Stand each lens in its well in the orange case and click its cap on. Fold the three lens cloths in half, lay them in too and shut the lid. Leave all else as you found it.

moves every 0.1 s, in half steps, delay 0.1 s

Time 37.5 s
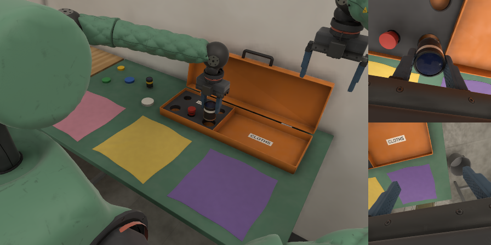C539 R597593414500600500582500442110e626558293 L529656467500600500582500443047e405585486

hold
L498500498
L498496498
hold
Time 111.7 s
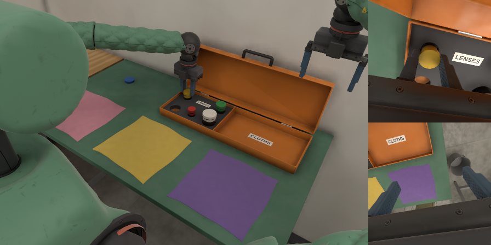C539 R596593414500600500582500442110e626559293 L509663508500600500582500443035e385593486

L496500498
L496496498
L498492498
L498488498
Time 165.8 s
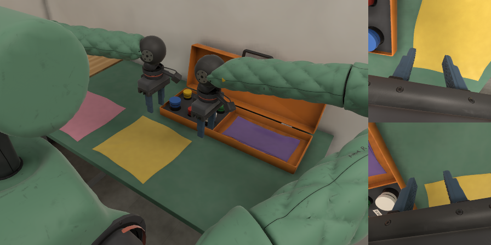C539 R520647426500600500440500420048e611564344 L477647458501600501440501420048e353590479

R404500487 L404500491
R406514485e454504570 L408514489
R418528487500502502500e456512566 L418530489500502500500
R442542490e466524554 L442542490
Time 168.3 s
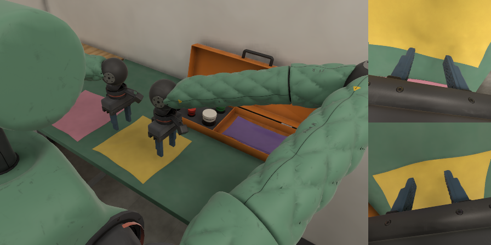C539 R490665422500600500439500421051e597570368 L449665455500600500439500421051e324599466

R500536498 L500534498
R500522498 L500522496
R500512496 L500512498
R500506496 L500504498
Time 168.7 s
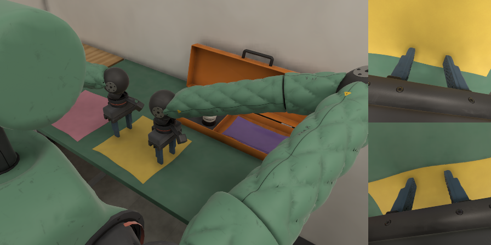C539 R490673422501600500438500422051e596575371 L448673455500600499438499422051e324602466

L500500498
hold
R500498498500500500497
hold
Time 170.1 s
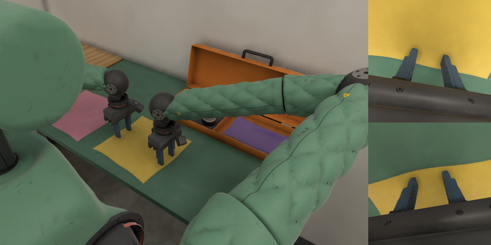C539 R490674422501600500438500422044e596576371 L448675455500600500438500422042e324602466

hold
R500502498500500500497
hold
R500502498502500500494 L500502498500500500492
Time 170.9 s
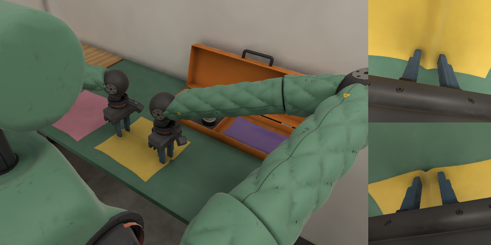C539 R490674422501600500438501421030e596576371 L448675455500600500438500422030e324602466

hold
L500502496
hold
R502502498500500500492 L500502498500500500493
hold
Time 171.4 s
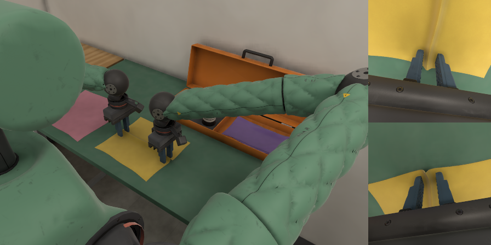C539 R490674422501600500438500421023e596576371 L448675455500600500438500422022e324602466

hold
L500502498500500502497
R500502498500500500492 L500502498500500502492
R500502498500500500492 L500502498500500500493
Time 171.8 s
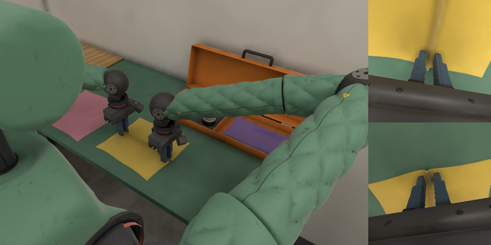C539 R490674422500600500438500421016e596576371 L448675455500600500438500422014e325602466

R500502496502500500495
L500500496500500500495
hold
L500502496
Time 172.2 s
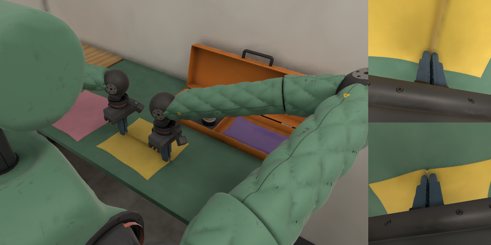C539 R490674422501600500438501421003e596576371 L449675455500600500438500422003e325602466

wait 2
R500500496498502502500 L500498496
R500494496 L500492496
R500484498 L500482496
R500472498 L500470496
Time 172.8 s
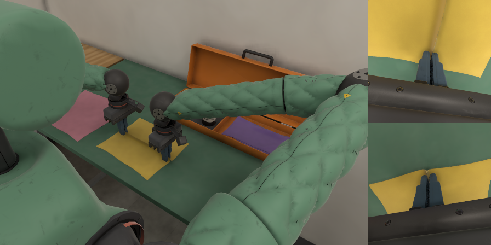C539 R490674422500600500438500422003e597576371 L449674455500600500438500422003e325602466

R500458498 L500458498
R500450496 L500450498
R500448498 L502448498
R500448498 L502448498
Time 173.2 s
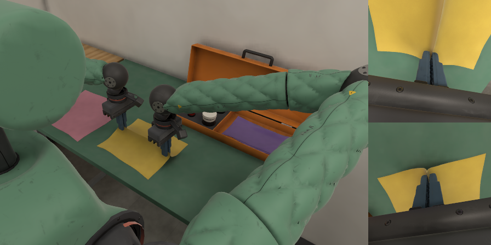C539 R490667422500600500438500422003e597573369 L448667455500600500438500422003e324600466

R500448498e498476494 L502448498
R502448496e498472492 L502446496
R508448496 L506448496
R512450494 L512450494
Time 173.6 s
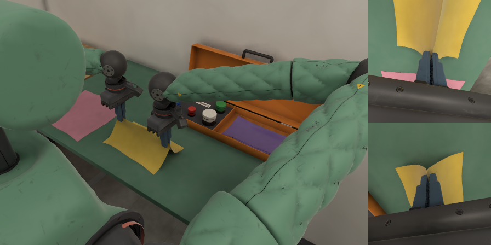C539 R490657422500600500437500422003e597566367 L449657455500600500438500422003e324597465

R518450492 L518450492
R520456490 L522454490e526482516
R520462492 L522462492
R518470492 L518470492
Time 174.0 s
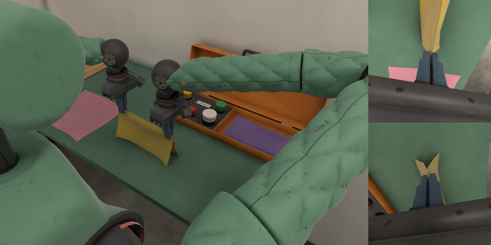C539 R493647421500600500438500422003e600561362 L452647454500600500438500422003e327594468

R514482494 L512480494
R508488496 L508486496
hold
L502496496
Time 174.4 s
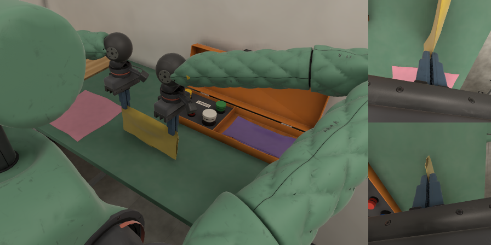C539 R496643421500600500438500422003e602559358 L455643453500600500438500422003e330592469

R500496496
hold
hold
hold
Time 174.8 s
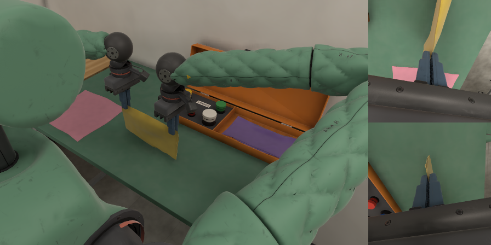C539 R496643420500600500438500422003e602559358 L455643453500600500438500422003e331592470

hold
L498496498
R500498498
hold
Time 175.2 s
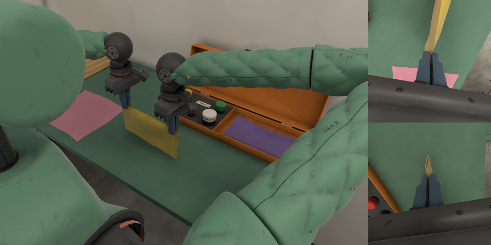C539 R496643420500600500438499422003e602559358 L455643453500600500438500422003e330592469

hold
hold
hold
hold
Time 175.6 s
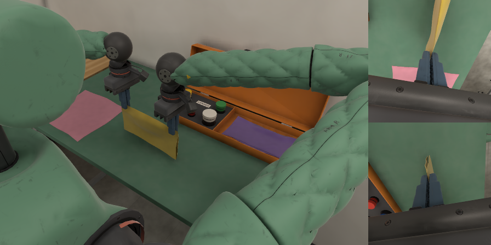C539 R496643421500600500438500422003e602559358 L455643453500600500438500422003e330592469

hold
hold
hold
hold
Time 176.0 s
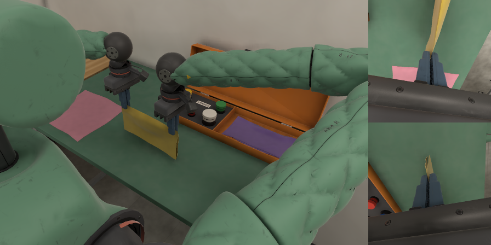C539 R496643420500600500438499422003e602559358 L455643453500600500438500422003e330592469

hold
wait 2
R510498494 L510498492
R522498488502498500500 L522498486502500500500
R538496482 L538498480
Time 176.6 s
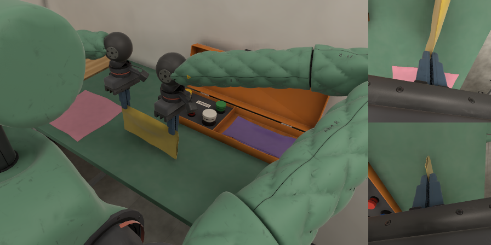C539 R497643420500600500438500422003e602559358 L455643453500600500438500422003e331592470

R550496476500498500500 L548496476500498500500
R562498472500498500500e536510444 L560496468e572494534
R570498468e540512434 L570498464e584490533
R576498466500498500500e540514428 L574498462502498498500
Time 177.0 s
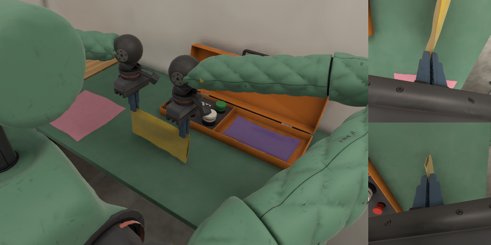C539 R506643416500600500439500421003e609560348 L464643449500600500439500421003e342591475

R578496464e540512424 L576498462
R574498464500498498500 L574496464500498500500
R576496466500498498500 L574496464
R576498466 L572498462500498500500
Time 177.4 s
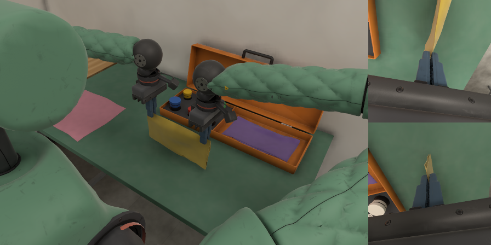C539 R522643410500600500440500420003e617562331 L480643442500600500440500420003e361589482

R576498466500498500500 L574498462
R574498466e527518420 L574498462e598496513
R576498466e523516420 L574498464500498498500e596494509
R576496466500498500500e521520420 L574496464
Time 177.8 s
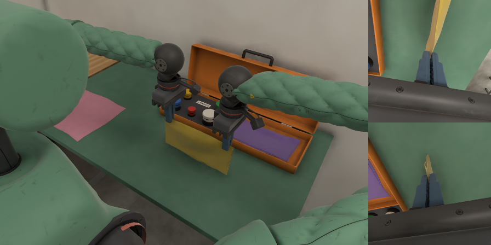C539 R538643403500600500441500419003e624565314 L495643434500600500440500420003e381588486

R576498466e519520420 L574496464
R576500470 L574498466500498500500
R574500476500498498500 L574500472
R572500484 L570502482
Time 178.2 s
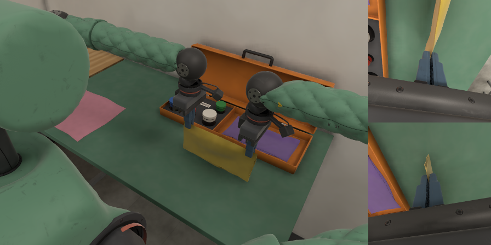C539 R554643397499600500442500419003e628568296 L511643427500600500441500419003e400587487

R568502494 L568504494
R564506510 L562506508
R558508524e502510500 L556506520500498498500
R546508534e500506518 L544508532
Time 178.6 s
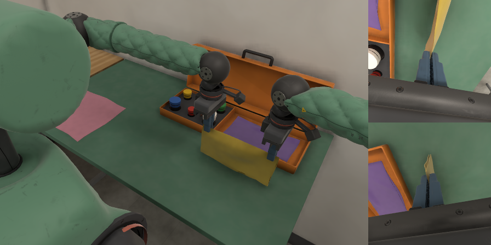C539 R569644395500600500442500418003e629572286 L525644426500600500442500419003e415588485

R536508540e500506528 L538510540
R528510542e500508536 L530510542
R528510542e500510536 L528510542
R528510542e500510536 L528512542
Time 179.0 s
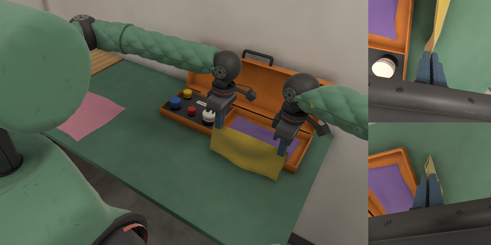C539 R577647403500600500442500418003e629573290 L534647433500600500442500418003e419590485

R526514542e498512542 L528514542
R526516540e498510540 L526514540
R526518540e498512540 L524518538
R526518538e498514538 L524520538
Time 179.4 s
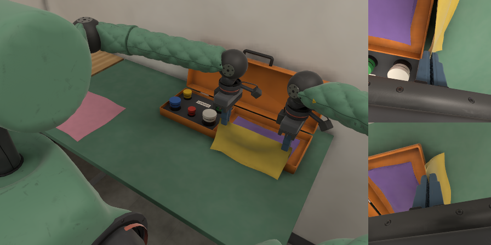C539 R583651411500600500442500418003e629574296 L540650442500600500442500418003e421592485

R524520538e498514538 L526522538
R522522536 L524522538
R524520540 L524522538
R524520538 L524520538e528512494
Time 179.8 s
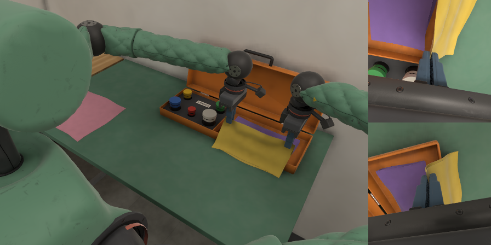C539 R589655419500600500442500418003e629576302 L546655450500600500442500418003e424594484

R524520538 L524520536
R524522536 L524518536
R524520536 L524522536
R522522536e492514546 L524522536
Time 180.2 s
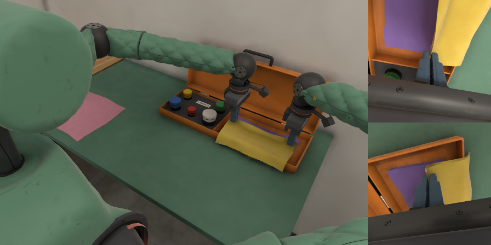C539 R594660427500600500442500418003e628579308 L551660457500600500442500418003e427596484

R522522536 L524522534
R522520534 L522522534
R522520534 L522522534
R520518530 L518518532
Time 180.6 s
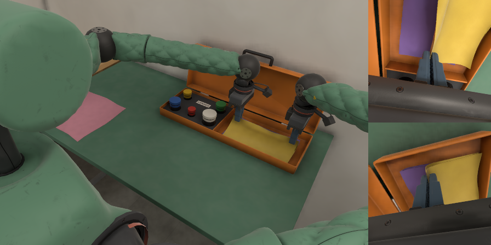C539 R600665435500600500442500418003e627581314 L557665465500600500442500418003e431599483

R516514524 L516514524
R510510518 L512510518
R508506514 L508508514
R504504510 L504504510
